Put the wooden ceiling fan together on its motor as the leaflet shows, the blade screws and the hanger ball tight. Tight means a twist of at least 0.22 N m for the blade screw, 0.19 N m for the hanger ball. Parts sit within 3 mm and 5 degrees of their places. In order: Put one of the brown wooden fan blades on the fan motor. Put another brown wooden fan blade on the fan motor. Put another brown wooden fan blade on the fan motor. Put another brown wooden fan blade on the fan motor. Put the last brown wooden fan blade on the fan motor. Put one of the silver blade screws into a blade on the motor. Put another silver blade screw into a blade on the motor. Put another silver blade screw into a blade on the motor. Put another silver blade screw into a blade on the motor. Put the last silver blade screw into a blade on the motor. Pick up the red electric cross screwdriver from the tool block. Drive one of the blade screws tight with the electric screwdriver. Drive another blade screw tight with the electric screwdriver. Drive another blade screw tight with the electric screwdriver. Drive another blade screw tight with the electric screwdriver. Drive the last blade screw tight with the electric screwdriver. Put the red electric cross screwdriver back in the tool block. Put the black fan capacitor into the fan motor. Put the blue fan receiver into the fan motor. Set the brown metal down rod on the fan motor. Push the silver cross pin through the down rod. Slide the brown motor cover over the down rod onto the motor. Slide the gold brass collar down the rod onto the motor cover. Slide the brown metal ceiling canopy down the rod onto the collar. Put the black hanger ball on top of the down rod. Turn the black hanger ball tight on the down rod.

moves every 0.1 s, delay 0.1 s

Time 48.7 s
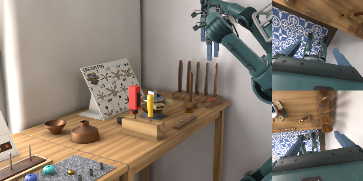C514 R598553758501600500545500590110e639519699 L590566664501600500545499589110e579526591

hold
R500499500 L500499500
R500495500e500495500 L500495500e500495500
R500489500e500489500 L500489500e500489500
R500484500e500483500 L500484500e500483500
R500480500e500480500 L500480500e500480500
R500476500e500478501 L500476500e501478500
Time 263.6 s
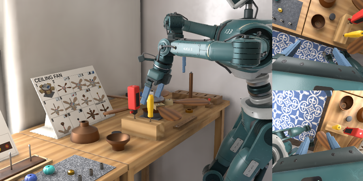C514 R543575626499596473400501507058e547526716 L513593580470594518549499587110e583540517

R500518500e500519500 L500518500e500519500
R500518500e500518500 L500518499e500519500
R500518500e500518500 L500518500e500518500
R500517500e500517500 L500517500e500517500
R500516500e500517500 L500516500e500517500
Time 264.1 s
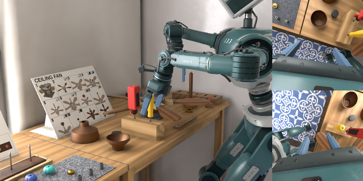C514 R543585626499596473400501507058e547536716 L513603579470594518549499587110e583550517

R500517500e500517500 L500517500e500517500
R500517500e500517500 L500517500e500517500
R500518500e500518500 L500518500e500517500
R500517500e500518500 L500517500e500517500
R500518500e500518500 L500517500e500518500
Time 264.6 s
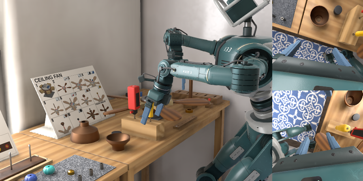C514 R543594626499596473400501507058e547545716 L513612579470594518549499587110e583559517

R500517500e501517500 L500516500e500518500
R500514500e501516500 L500514500e500519500
R500508500e501511500 L500508500e500513500
L500503500
hold
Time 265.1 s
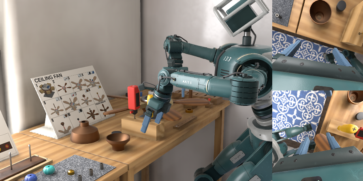C514 R542602626499596473400501507058e548553716 L513620579470594518549499587110e583568517

hold
hold
hold
R494498517499505502482
R487495535499511504500
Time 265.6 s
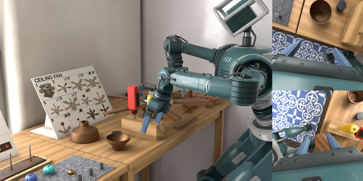C514 R542602627499596473400501508057e548553716 L513620579470594518549499587110e583568517

R481493547498515505500
R479493550498516506500
R476493552499517506500e523496546
R475494552498518506500
R472495551498519506500
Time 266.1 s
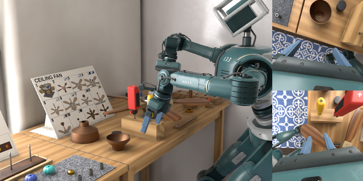C514 R531598652481594473407491536040e556552738 L513620580470594518549499587110e583568517

R470496549498519506500
R469497549497520506500
R470498550497520506500
R469500550497520506500e522506523
R469501549497520506500e520506519
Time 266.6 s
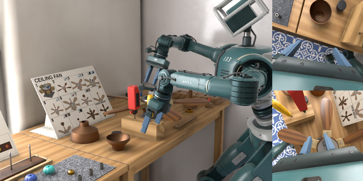C514 R514597679461590478428485567040e568556756 L513620580470594518549499587110e583568517

R470502550497520505500e519509518
R472504551496519505500e519508516
R473506552497518505500e517509514
R474507552497518505500e515510512
R477509552497517505500e515510511
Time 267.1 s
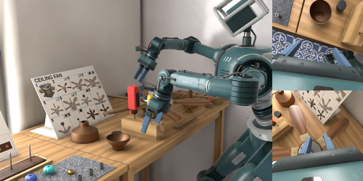C514 R498599706448584489457485589040e578560766 L513620580470594518549499587110e583568517

R479511554497517505500e515509510
R482512554497516505500
R484512555497515505500
R486514554498513504500
R488515554498513504500
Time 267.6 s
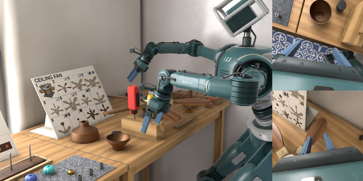C514 R487605735439579501486489598040e586566771 L513620580470594518549499587110e583568517

R490516554498512504500
R493516555497511504500e510507505
R495517555498510504500e509504504
R497518555498510503500
R499518554498509503500
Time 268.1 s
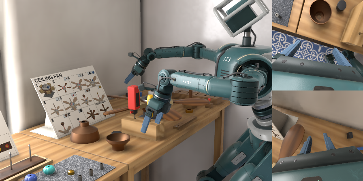C514 R482614764435575510508493599040e591570774 L513620579470594518549499587110e583568517

R500518554498508503500
R501519555498507503500
R502519553498507503500
R502518550499507503500
R502516547499506503500
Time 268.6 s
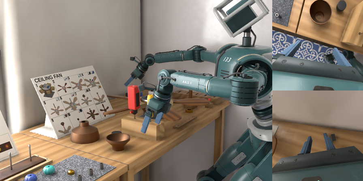C514 R482624793433573516522498598040e593574775 L513620580470594518549499587110e583568517

R501513538499505502500
R502510528499504502500e494502497
R501505514500502501500e496499498
R500501506
hold
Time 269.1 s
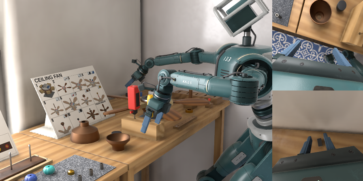C514 R483629808432571520529500596040e590577773 L513620579470594518549499587110e583568517

hold
R501511498
R502522498500499500500
R501527498
R500524500
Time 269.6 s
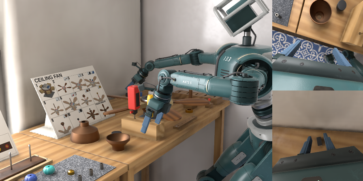C514 R483636808432571519528500596040e590579773 L513620579470594518549499587110e583568517

R500519500
R500515500
R500508500
hold
hold
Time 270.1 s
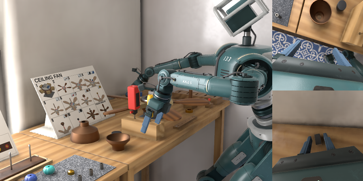C514 R483644808432571519528500596040e588583772 L513620579470594518549499587110e583568517

R500500500
hold
R500500500500500500460
hold
hold
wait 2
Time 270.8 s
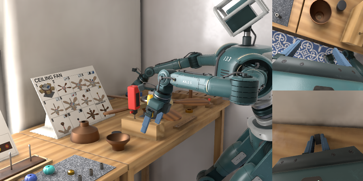C514 R483644808432571519528500596018e588583772 L513620579470594518549499587110e583568517

hold
R500491500
R500476500
R501468495500496500500
R504472487500490500500
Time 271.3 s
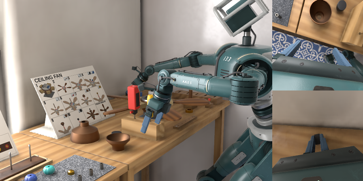C514 R483639808432571519528500596016e589581772 L513620580470594518549499587110e583568517

R507484477500482500500
R509495469500476500500
R511503464500472500500
R512505463499471500500
R512505464499471500500
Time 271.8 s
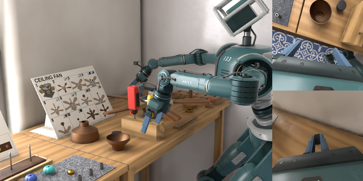C514 R487632795430571496493500600016e597580776 L513620579470594518549499587110e583568517

R513506463500471500500
R513506464500472500500e500502499
R514505465500473500500e497502499
R513504468500475500500e495503498
R512505472500477499500e492503497
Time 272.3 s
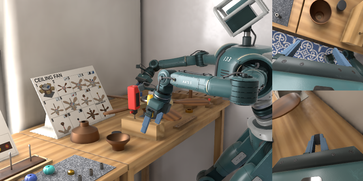C514 R494634776441571461445500583016e598582776 L513620579470594518549499587110e583568517

R510504477499481500500
R508503481500484500500
R507502486500488500500
R505502489500491500500
R503501493500494500500
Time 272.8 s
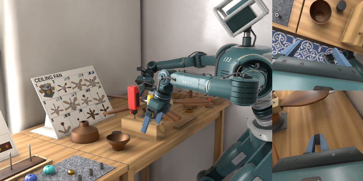C514 R500636764457570443420500560016e595584774 L513620580470594518549499587110e583568517

R501500497
hold
hold
R501507500500501499500
R501512500
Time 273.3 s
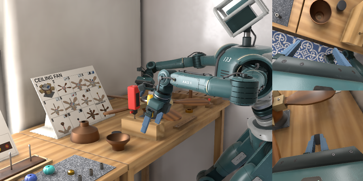C514 R501636762460570441417500556016e594584774 L513620579470594518549499587110e583568517

R501512500
R500509500
R500509500
R500510500
R500507500
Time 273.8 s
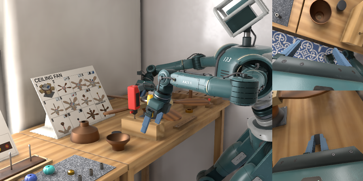C514 R501642762460571442418501557016e593586774 L513620579470594518549499587110e583568517

R500503500
hold
hold
R501502500500500500537
hold
hold
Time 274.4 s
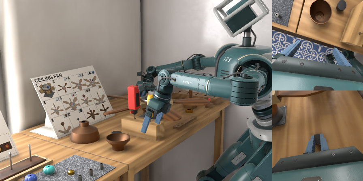C514 R501644762460570441418501557022e593587773 L513620579470594518549499587110e583568517

hold
hold
hold
hold
hold
R499491500
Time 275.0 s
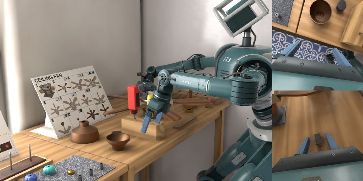C514 R501644762460571441418501557053e593587773 L513620579470594518549499587110e583568517

R499475500
R500465500500502497500
R501467500500505492500
R501477500500510487500e498486501
R501491500501514482500e491487499
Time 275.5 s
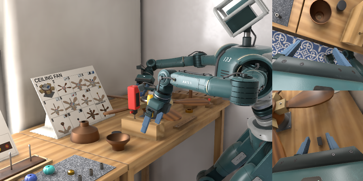C514 R501632762462573443420505560053e594582775 L513620579470594518549499587110e583568517

R501500500502517479500
R501503499502520478500
R501503500503521480500
R501502500505522482500
R501501501506523484500
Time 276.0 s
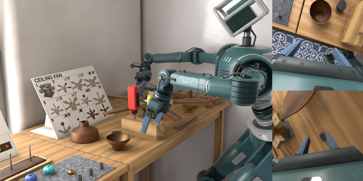C514 R502630762475586457449526582053e590577773 L513620579470594518549499587110e583568517

R501501501507524486500
R500502501508525488500
R500501501508526490500
R500501501509527492500e496492499
R500501501509527494500
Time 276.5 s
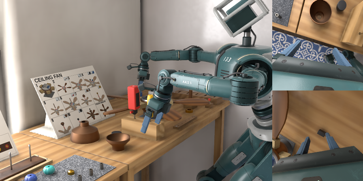C514 R502631763483596479497521598053e587574772 L513620579470594518549499587110e583568517

R499500501509526497500
R500501502508524499500
R500500501507521500500
R500500501506518501500
R499500501505514501500
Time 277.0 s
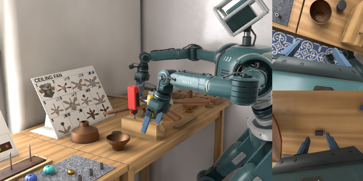C514 R502631764484599502542505591053e586572771 L513620580470594518549499587110e583568517

R500500501504511501500
R500500500502507501500
R500500500501503500500
hold
hold
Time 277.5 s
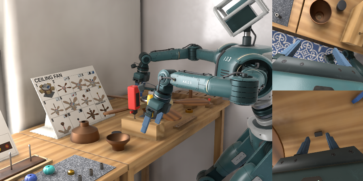C514 R502631764483598512557500582053e585572771 L513620579470594518549499587110e583568517

R501510500e501500500
R501521500e501503499
R501525500
R500523500
R500518500
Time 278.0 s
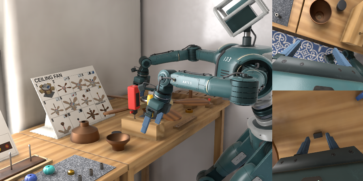C514 R502638764484598512557500582053e585573771 L513620580470594518549499587110e583568517

R500515500
R500508500
R500503500
hold
hold
R500500500500500501460
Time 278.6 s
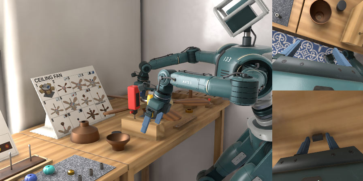C514 R502644764484598511557500582053e584575770 L513620579470594518549499587110e583568517

R500500500500500501460
R500500501500500500460
R500500500500500500462
hold
hold
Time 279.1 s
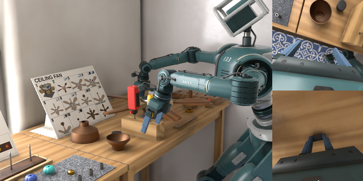C514 R502644764483598511557500582033e584575770 L513620579470594518549499587110e583568517

R500491501
R500475501
R498462495499497500500
R496458485499492500500
R493459474499487500500e496485497
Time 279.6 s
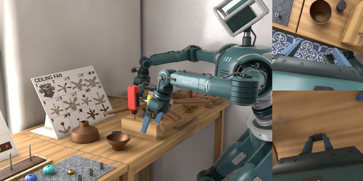C514 R502635763482598511555501583033e585573771 L513620580470594518549499587110e583568517

R491463465498483501500e492485495
R491465459498479501500
R492468458498478501500
R494469456498477501500
R496470455498476501500
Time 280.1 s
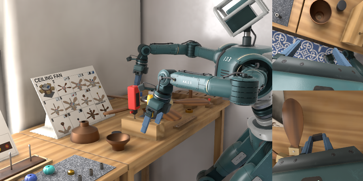C514 R498616745479598502526504597033e581566768 L513620579470594518549499587110e583568517

R499472454499475501500
R502474454500474501500e489487490
R506478453500473501500
R509483453500472501500
R512489456500472501500
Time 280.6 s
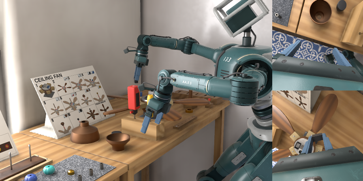C514 R499601720479597490478505597033e575561763 L513620579470594518549499587110e583568517

R516496458501472501500
R518503463502474501500
R519509468502476500500
R519514475502479500500e497502498
R518517480502481500500
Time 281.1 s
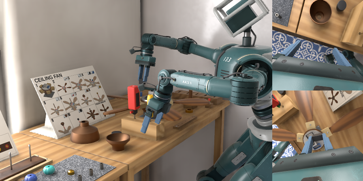C514 R508600700484597483435502576033e570561760 L513620579470594518549499587110e583568517

R514516485501485500500
R511514489501489500500
R507509494501493500500
hold
R501501499
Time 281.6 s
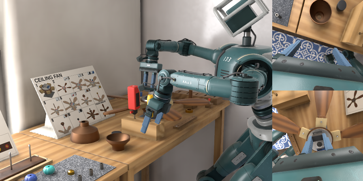C514 R515607692488598482418500557033e570563759 L513620579470594518549499587110e583568517

hold
R500500500
R500506501
R500516501500500499500
R500520500
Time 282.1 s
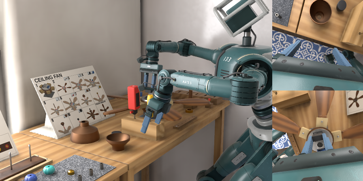C514 R515609692489598482417500556033e570563759 L513620579470594518549499587110e583568517

R500514500
R500510500
R500511500
R500511500
hold
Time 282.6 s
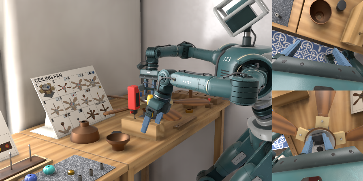C514 R515617692489598483417501556033e569567760 L513620579470594518549499587110e583568517

hold
hold
R500502500500500500525
hold
hold
hold
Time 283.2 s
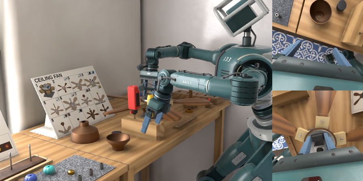C514 R515618692489598482417501556047e569568760 L513620579470594518549499587110e583568517

hold
hold
R500491501
R499474501
R492465510498503500500e503486501
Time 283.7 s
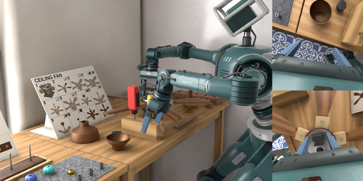C514 R515617692489598482417501556058e570567760 L513620580470594518549499587110e583568517

R481469524495508500500e507488504
R473477538493512500500
R471484543493513500500
R472487546494514501500
R475492548494514502500
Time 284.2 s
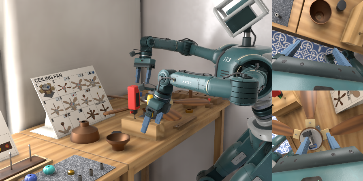C514 R505602706486596476427506568058e573563762 L513620580470594518549499587110e583568517

R479497551495514503500
R482501553496513503500e513502509
R486505553497513503500
R489507554498513503500
R492511554499512503500
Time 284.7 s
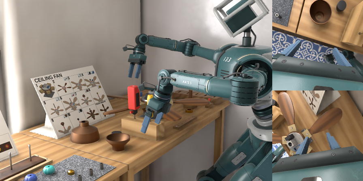C514 R493601733476593472445511583058e578565767 L513620579470594518549499587110e583568517

R495513555499512503500
R499515555499512503500
R502516554500512503500
R504518554501512503500e512505507
R507519553502511503500e513504507
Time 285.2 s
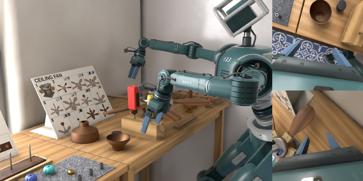C514 R491608762465591476465511593058e584570771 L513620579470594518549499587110e583568517

R510520552502511502500e512506506
R512521550502510502500e512505504
R514522550503510502500
R516522549503510503500
R517522547503510502500
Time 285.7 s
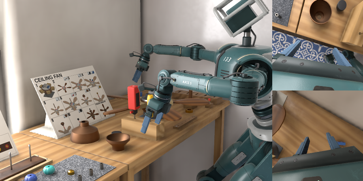C514 R496619790458590487483506598058e591572774 L513620579470594518549499587110e583568517

R518521544503509502500
R516519539503508501500
R513515530503507501500
R508509518
R504504509501502500500
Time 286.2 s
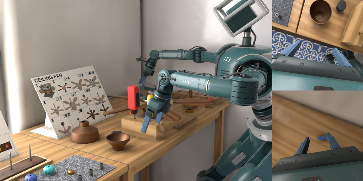C514 R504630812454589498498501600058e594576775 L513620580470594518549499587110e583568517

hold
hold
hold
hold
R499510500500502501500
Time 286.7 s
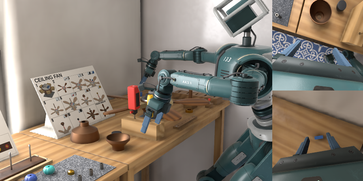C514 R505631814454589500500500600058e594577775 L513620579470594518549499587110e583568517

R498521500500505501500
R499525500
R499523500
R500519500
R500516499
